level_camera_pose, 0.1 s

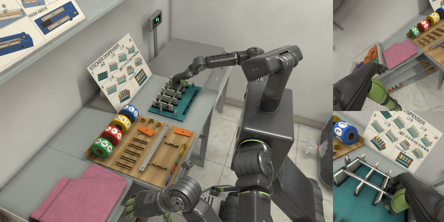R 65 965 1210, -7 99 -13, -91 -1 41, 22, tips 15 28 124, 24 66 125, 6 66 125, -10 41 61, -22 40 55. L -48 772 378, 1 100 0, 95 -1 -31, 96, tips 15 12 123, 21 -106 124, 4 -106 125, -13 -107 122, -28 -104 102. Base. Camera 1792, 0 68 73, 100 0 0
R516741552493599487409499541022t500500500i500500500m500500500r500500500l500500500 L488693345501600500595499469096t500500500i500500500m500500500r500500500l500500500 B500500500

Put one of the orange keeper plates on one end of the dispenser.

R516741553493599487409499541023m500499500r500500503l501499503
